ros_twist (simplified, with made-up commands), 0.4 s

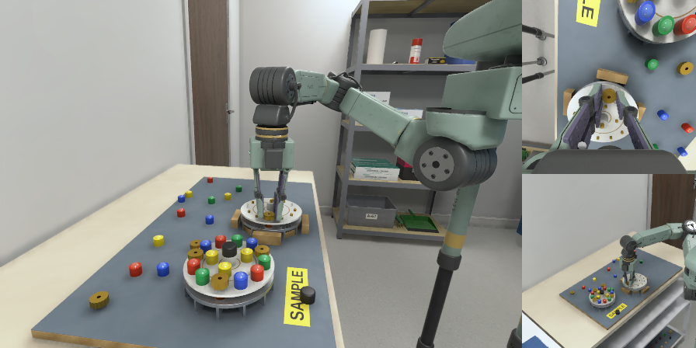R 595 66 81, 0 0 -100, 97 23 0, 22. Base. Camera 542 596 315, 13 -95 -28, -99 -14 2

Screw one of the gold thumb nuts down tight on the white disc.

twist: {linear: {x: 0.000, y: 0.000, z: 0.000}, angular: {x: 0.00, y: -0.01, z: -0.01}}
gripper: {position: 0.033}
cmd_vel: {linear: {x: 0.000, y: 0.000}, angular: {z: 0.000}}
